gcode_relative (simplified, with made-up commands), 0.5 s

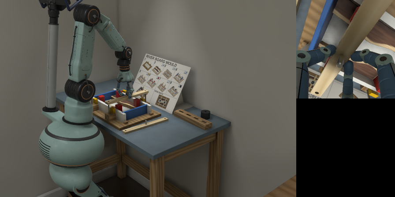R 289 21 132, 0 -8 -100, 2 100 -8, 24, tips 0 -28 147, 10 13 142, -10 13 142. Base. Camera -955 -1598 931, 61 70 -37, 75 -66 0

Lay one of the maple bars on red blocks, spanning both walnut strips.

G91 G1 X-0.2 Y0.2 Z-12.0 A0.0 B0.0 C0.0 S9.6
